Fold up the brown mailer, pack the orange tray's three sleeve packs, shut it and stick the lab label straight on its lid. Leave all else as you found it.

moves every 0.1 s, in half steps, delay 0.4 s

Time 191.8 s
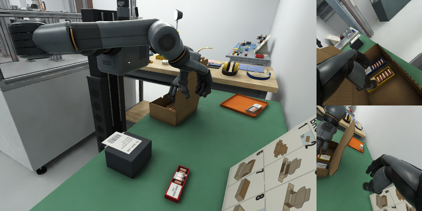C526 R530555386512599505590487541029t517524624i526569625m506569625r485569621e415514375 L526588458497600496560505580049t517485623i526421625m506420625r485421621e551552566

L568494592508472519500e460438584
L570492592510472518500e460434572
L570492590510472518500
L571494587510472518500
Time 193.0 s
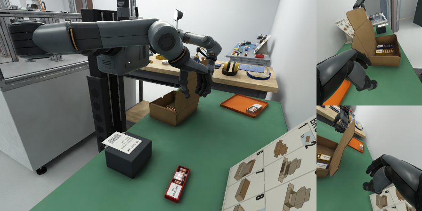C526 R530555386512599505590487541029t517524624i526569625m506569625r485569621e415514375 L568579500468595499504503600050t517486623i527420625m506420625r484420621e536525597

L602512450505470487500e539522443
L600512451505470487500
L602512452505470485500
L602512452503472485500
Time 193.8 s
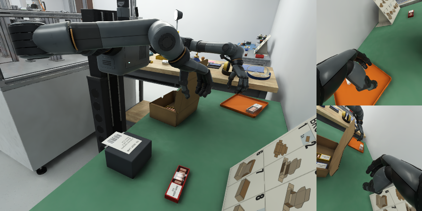C526 R530555386512599505590487541029t517524624i526569625m506569625r485569621e415514375 L614584482482598495461498592050t517486623i527420625m506420625r484420621e552538574

L553540471507472484500
L527546484509478486500
L511532494506488489500
hold
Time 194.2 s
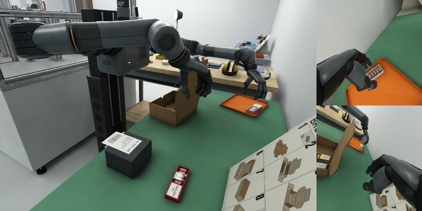C526 R530555386512599505590487541029t517524624i526569625m506569625r485569621e415514375 L635588473491600496441498581050t517486623i527420625m506420625r484420621e558540556

hold
hold
L503520504500506500500t500499500
L505540505500512500500i500501500m500501500
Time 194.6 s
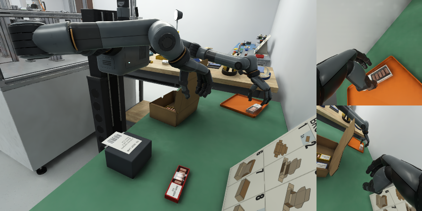C526 R530555386512599505590487541029t517524624i526569625m506569625r485569621e415514375 L641596470499600500431499572050t517486623i527420625m506420625r484420621e559543548

L503542504500510500500e498506490
L501534504
L497522505
L493520506
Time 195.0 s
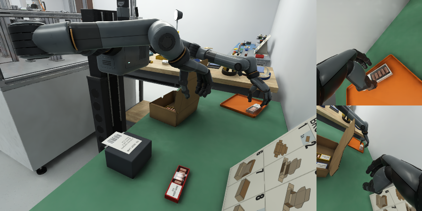C526 R530555386512599505590487541029t517524624i526569625m506569625r485569621e415514375 L641599471499600500433499574050t517486623i527420625m506420625r484420621e559544548

L493524508
L493526506t500497500i500503500m500503500r500503500
Lt500492500i499509500m500509500r501509500
Lt500489500i499512500m500511500r501511500
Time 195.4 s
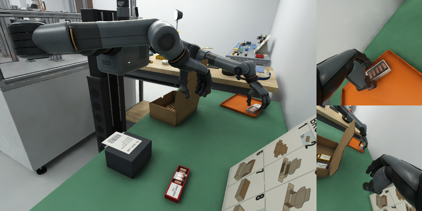C526 R530555386512599505590487541029t517524624i526569625m506569625r485569621e415514375 L641604471501600499436501577049t517486623i527420624m506421625r484420621e558545547

Lt500495500m500505500r500506500
Lt500502500i499512500m500499500r500504500
Lt500499500i500497500m500503500
Lt501492499i500498500m500506499r500501500
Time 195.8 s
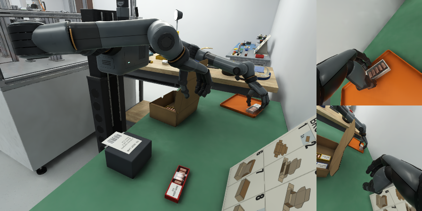C526 R530555386512599505590487541029t517524624i526569625m506569625r485569621e415514375 L641604471502600498435503576041t517481623i527419624m506427625r485426621e558546548

L495518507
Li500502500
Lt500493499r500500501
hold
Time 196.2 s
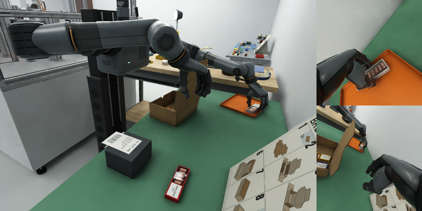C526 R530555386512599505590487541029t517524624i526569625m506569625r485569621e415514375 L641605471501600499436502577038t517481624i526426625m506427625r485431621e558546548

hold
L497516505
L497510505t501492498i500502499m500507498r500501500
L497500505t501491498i500503499
L497480505
L497458505
L500440500t500489498m500508498
L500436498
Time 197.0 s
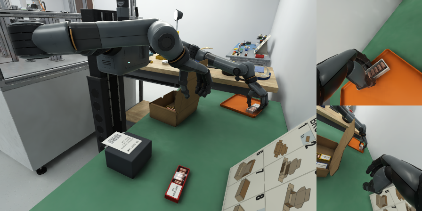C526 R530555386512599505590487541029t517524624i526569625m506569625r485569621e415514375 L641605471501600500436501577036t517479623i526426624m506427625r485430621e558546548

L500458500t500487498i500504500r500501500
hold
hold
hold
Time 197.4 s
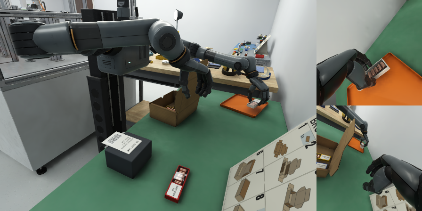C526 R530555386512599505590487541029t517524624i526569625m506569625r485569621e415514375 L641595472500600500436500577036t517479623i526426624m506427625r485430621e559543550

hold
hold
L498498498
hold
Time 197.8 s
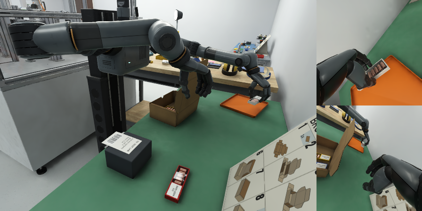C526 R530555386512599505590487541029t517524624i526569625m506569625r485569621e415514375 L641592472500600500436500577035t517478624i526426625m506427625r485431621e559541551

hold
L500500500
hold
hold
L491474504497510505500
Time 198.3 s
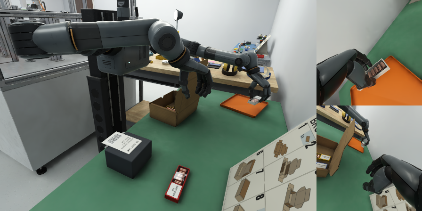C526 R530555386512599505590487541029t517524624i526569625m506569625r485569621e415514375 L640592472500600500436500577035t517478624i526426625m506427625r485431621e559541551

L478452511492522512500
L450452525493530514500
L421466535495532515500e489486564
L401480543497534515500e480484580
L391490547499534513500m500509497r500501500e472490581
L387494548499534513500e467490578
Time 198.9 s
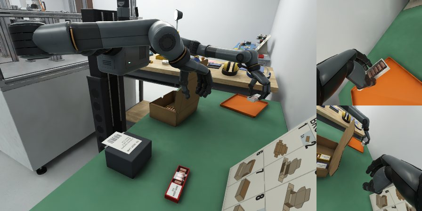C526 R530555386512599505590487541029t517524624i526569625m506569625r485569621e415514375 L638587473495600498442499582035t517478624i526426625m506427625r485431621e559539553

L385494548499534515500
L385494548501534514500
L385494548499532513500
L387494548499532515500
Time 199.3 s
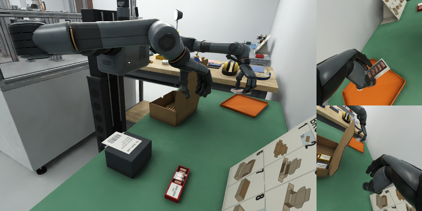C526 R530555386512599505590487541029t517524624i526569625m506569625r485569621e415514375 L618582481486599497464497593035t517478624i526426625m506427625r485431621e555537569

L387494546499534515500
L387494538498534511500
L391496525500534508500
L398498501498534502500e487478515
